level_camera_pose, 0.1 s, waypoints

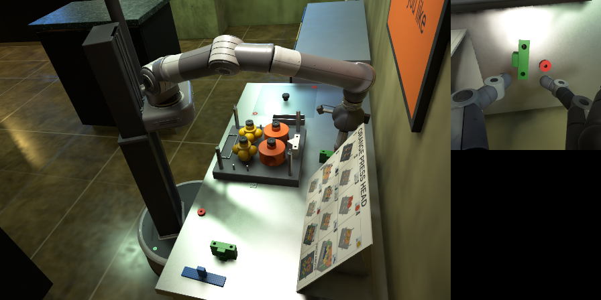R 305 771 905, -9 99 10, 40 -6 91, 46, tips 0 -36 176, 30 124 157, 0 34 178, -30 125 157. Base. Camera 863, -9 63 77, 99 14 0
R576693476491599510540494591046t500500500i500500500m500500500r500500500 B500500500

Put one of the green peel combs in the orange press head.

R576694476492599510540494592041t500505500i500501499m500495500 B500500499
